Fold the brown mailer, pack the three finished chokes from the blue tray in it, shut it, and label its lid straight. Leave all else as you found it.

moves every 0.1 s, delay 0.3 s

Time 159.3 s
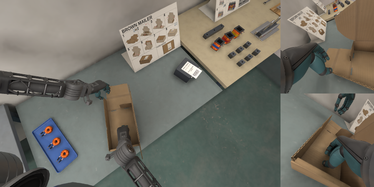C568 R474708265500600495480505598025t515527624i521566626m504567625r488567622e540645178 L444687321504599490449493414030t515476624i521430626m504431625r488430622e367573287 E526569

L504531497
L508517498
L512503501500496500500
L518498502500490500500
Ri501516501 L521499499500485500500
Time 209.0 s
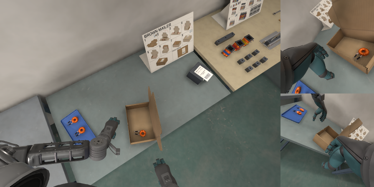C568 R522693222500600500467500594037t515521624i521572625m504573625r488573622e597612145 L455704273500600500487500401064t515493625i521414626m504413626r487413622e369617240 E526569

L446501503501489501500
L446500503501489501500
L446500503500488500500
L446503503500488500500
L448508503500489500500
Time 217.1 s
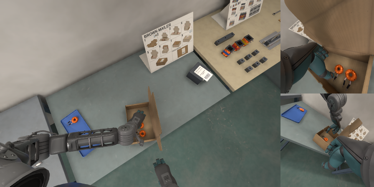C568 R522693222500600500467500594037t515521624i521572625m504573625r488573622e597612145 L495706284501600500456501410063t514492625i521414626m504414626r487415621e393635249 E526569

L445501504500490500500
L445500505500491500500
L445500505500491500500
L445501504500490500500e471468499
L446501504500490500500e474467500
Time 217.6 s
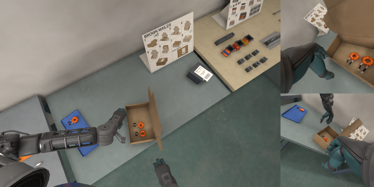C568 R522693222500600500467500594037t515521624i521572625m504573625r488573622e597612145 L464704287500600500473500404063t514492625i521414626m504414626r487415621e373621248 E526569

L446500504500490500500
L446500505500491501500
L445501505500491501500
L446501505500490500500
L446500504501490500500
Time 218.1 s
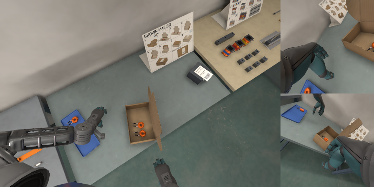C568 R522693222500600500467500594037t515521624i521572625m504573625r488573622e597612145 L435704289500600500491500400063t514492625i521414626m504414626r487415621e360602250 E526569

L446500504501491500500
L446500504500491500500
L446503505500490500500e501471526
L447508505500490501500e504481523
L458520504500492501500
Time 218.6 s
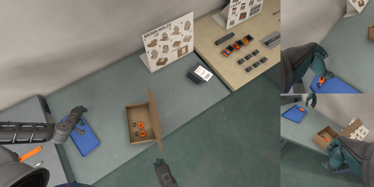C568 R522693222500600500467500594037t515521624i521572625m504573625r488573622e597612145 L406704291501600500508500400063t514492625i521414626m504414626r487415621e355583260 E526569

L475537503
L490538499499498500500
L499521498
hold
hold
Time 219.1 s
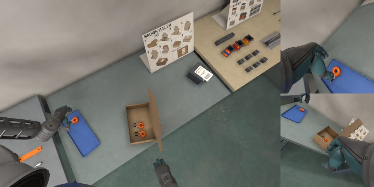C568 R522693222500600500467500594037t515521624i521572625m504573625r488573622e597612145 L388715293500600500519500402063t514492625i521414626m504414626r487415621e355587257 E526569

hold
hold
L499516500t501496500i500505500m500505500r500505500
L499531500
L501534498m500505500r500505500
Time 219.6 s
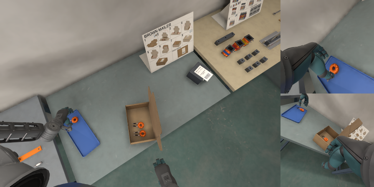C568 R522693222500600500467500594037t515521624i521572625m504573625r488573622e597612145 L388718293500600500519500402063t514492625i521414626m504414626r487415621e355589256 E526569

L500527500t500496500i500505500m500506500r500505500
L499515501t500496500i500505500m500506500r500505500
Li500505500m500506500r500505500
Lt500496500i500505500m500506500r500505500
Lt500496500i500506500m500506500r500505500
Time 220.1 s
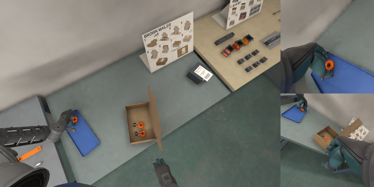C568 R522693222500600500467500594037t515521624i521572625m504573625r488573622e597612145 L388731293500600500519500402051t515487625i521421626m504422626r487422621e360602248 E526569

Lt500495500i500506500m500506500r500505500
Lt500500499i500503500m500501499r500504500
Lt500493499i500503499m500503499r500505500
Lt501485497i500506498m500504498
Lt501480497i499509498m500506498
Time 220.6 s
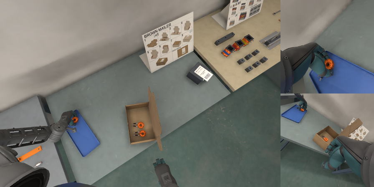C568 R522693222500600500467500594037t515521624i521572625m504573625r488573622e597612145 L388732293500600500519500402041t515484625i521428626m504429626r487429621e360602248 E526569

L500497500
L500491500t501482497i499510498m500507498r500502500
L499473501i500511498
L499455502
L501446501
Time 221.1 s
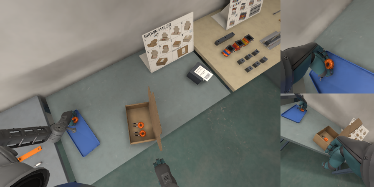C568 R522693222500600500467500594037t515521624i521572625m504573625r488573622e597612145 L388730292500600500519500402038t516482624i521428625m504428626r487434621e359601249 E526569

L507447500500501500500
L521456500501504500500
L535466501501506500500
L546480500501508500500
L551492501501509500500
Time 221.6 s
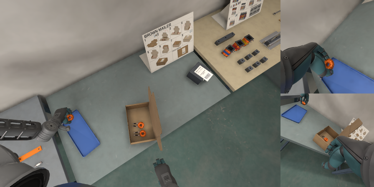C568 R522693222500600500467500594037t515521624i521572625m504573625r488573622e597612145 L390707293500600500518500402038t516482624i521428626m504428626r487435621e356577266 E526569

L554499501501510500500
L555500502501510499500
L554499502501510499500
L553499502501510500500
L554499501501510500500
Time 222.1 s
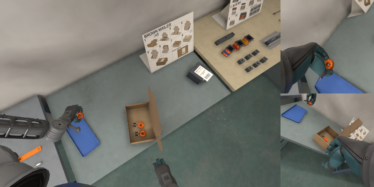C568 R522693222500600500467500594037t515521624i521572625m504573625r488573622e597612146 L415700293500600502502502400038t516482624i521428626m504428626r487435621e356587260 E526569

L555500502502510499500
L554500502502510499500
L553499502501510500500
L554499502501509500500
L554499502501509499500
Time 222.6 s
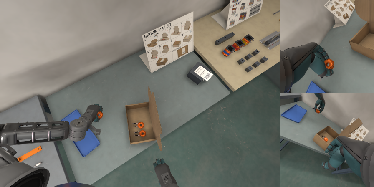C568 R522693222500600500467500594037t515521624i521572625m504573625r488573622e597612145 L444700295501600505484505401038t516482624i521428626m504429626r487435621e364608253 E526569

L554500501501510499500
L553500502501510500500
L554499502501510500500
L553501501501510499500t500483496
L547511501501509499500
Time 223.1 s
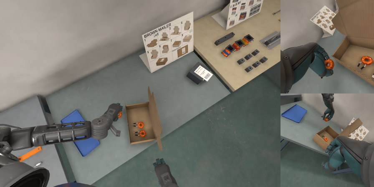C568 R522693222500600500467500594037t515521624i521572625m504573625r488573622e597612145 L472700296502600506467507406038t516482624i521428626m504429626r487435621e380625254 E526569

L539523501501507499500
L524536501501504500500
L510544500
L501547500
L499545500
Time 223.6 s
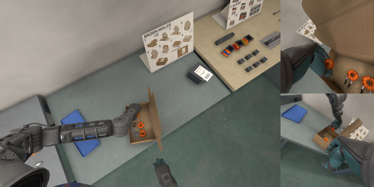C568 R522693222500600500467500594037t515521624i521572625m504573625r488573622e597612145 L497707296504600508453509412038t515482624i521428626m504429626r487435621e398636256 E526569

L499537500e515507491
L499526499
L499514500
hold
hold
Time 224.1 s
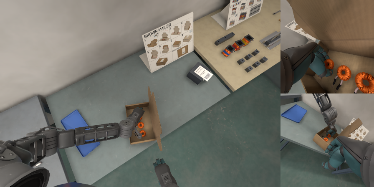C568 R522693222500600500467500594037t515521624i521572625m504573625r488573622e597612145 L498729296504600508453509412038t515482624i521428626m504428626r487435621e407640252 E526569

hold
R492494499t500504501i500496500m500495500r500496500 Lt501487498i499508498m501505498
R485488498 L500496500t500496500i500503500m500502500
R481485497t500504500 L500482500t500501500i500499500m500499500r500499500
R481485497t500507498i500495499m500498499 L499466500t500503500i500497500m500497500r500496500
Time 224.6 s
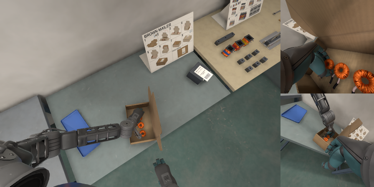C568 R521692222500600500467500594035t515521624i521571625m504572625r488572622e597612145 L498731296504600508453509412038t515482624i521428626m504428626r487435621e407640252 E526569

R481485497t500501500i499500500m500500499 L498452501499499500500t500504500i500495500m500495500r500494500
R481486497i500501500m500501500 L496447501498498501500i500493500m500493500r500486500
R483488497m500501501 L491452502496494502500t500501500i500495500
R485490498t500499500 L487460503495491502500e488494500
R488492499 L486468503494490502500e495503479
